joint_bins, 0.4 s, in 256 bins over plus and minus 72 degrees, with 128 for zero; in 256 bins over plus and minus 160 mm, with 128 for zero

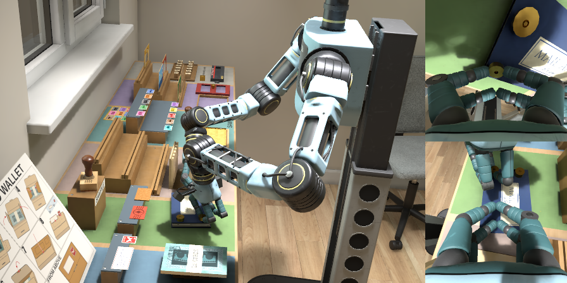R joints 29 6 -54 81 64 -68 30, 379 140 44, -18 68 -71, 97 25 0, 0, tips 18 -6 130, 19 7 130, -19 8 130, -19 -5 130. L joints 8 53 -36 116 57 -89 168, 329 238 14, -14 -10 -98, 59 -81 0, 15, tips 19 16 108, 19 -16 108, -19 -8 104, -19 8 104. Torso joints 710. Base. Camera 207 1393 795, 10 -90 -42, -99 -13 6

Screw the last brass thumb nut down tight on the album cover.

128 128 128 128 128 128 128 0 128 128 128 128 128 128 128 128 128 128 128 128 141 132 112 128 124 123 55 2 128 129 129 128 125 129 128 126 129 128 130 129 128 128 128 128
